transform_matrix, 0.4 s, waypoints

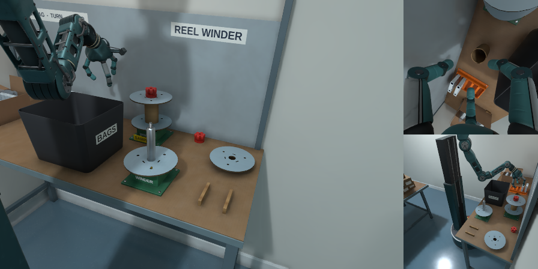R 579 160 239, 33 10 -94, -93 19 -30, 76, tips 0 -47 153, 40 23 152, -40 23 153. Base. Camera -255 -472 514, 86 21 -46, 27 -96 8
matrix: -0.148 -0.933 0.327 0.579 -0.976 0.191 0.104 0.160 -0.160 -0.304 -0.939 0.239; gripper: 0.076; thumb: 0.000 -0.047 0.153; index: 0.040 0.023 0.152; middle: -0.040 0.023 0.153
base: 0.000 0.000 0.000

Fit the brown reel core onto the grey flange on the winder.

matrix: -0.157 -0.950 0.269 0.581 -0.979 0.185 0.084 0.163 -0.129 -0.250 -0.959 0.154; middle: -0.040 0.024 0.152
